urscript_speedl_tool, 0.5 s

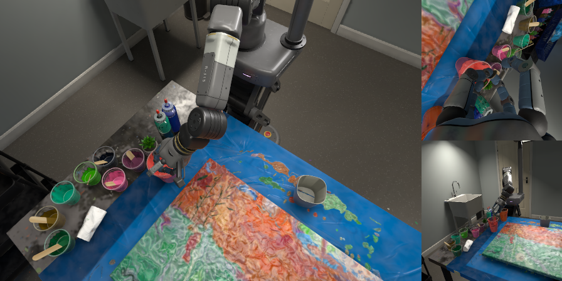R -175 635 264, -62 77 -10, -61 -40 68, 0, tips 0 -6 122, 31 0 123, 0 4 121, -31 0 123. Camera 1687, -5 88 47, 100 5 0

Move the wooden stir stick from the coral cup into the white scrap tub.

speedl(in_tool([0.046, 0.040, -0.200, 0.14, 0.00, -0.05]), a=5)
rq_move(254)
set_thumb([0.000, 0.000, 0.000])
set_index([0.000, 0.000, 0.000])
set_middle([0.000, 0.000, 0.000])
set_ring([0.000, 0.000, 0.000])
